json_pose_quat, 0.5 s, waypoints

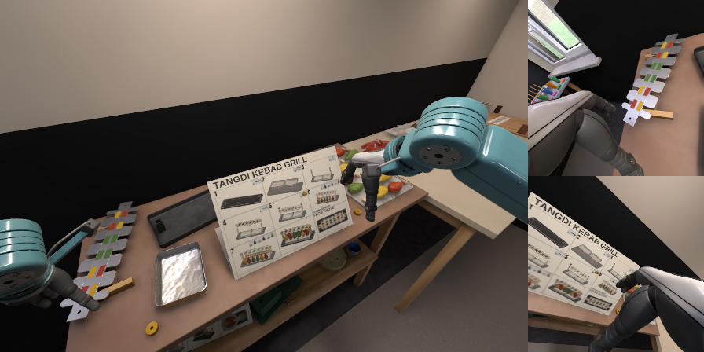R 476 -248 261, 0 0 -100, 100 0 0, 96, tips 15 -12 123, 21 106 124, 4 106 125. L 374 347 132, -1 -18 -98, -30 -94 17, 96, tips 15 12 123, 21 -106 124, 4 -106 125. Base. Head -6 36. Camera 151 -10 572, 80 -8 -59, -10 -99 0
{"right": {"position": [0.476, -0.248, 0.261], "rotation": [0.000, -0.707, -0.707, 0.000], "gripper": 0.096, "thumb": [0.015, -0.012, 0.123], "index": [0.021, 0.106, 0.124], "middle": [0.004, 0.106, 0.125]}, "left": {"position": [0.374, 0.347, 0.132], "rotation": [0.090, 0.984, -0.151, 0.008], "gripper": 0.096, "thumb": [0.015, 0.012, 0.123], "index": [0.021, -0.106, 0.124], "middle": [0.004, -0.106, 0.125]}, "base": [0.000, 0.000, 0.000], "head": [-0.101, 0.635]}

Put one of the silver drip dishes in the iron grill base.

{"left": {"position": [0.373, 0.347, 0.132]}, "base": [0.084, -0.115, 0.083]}
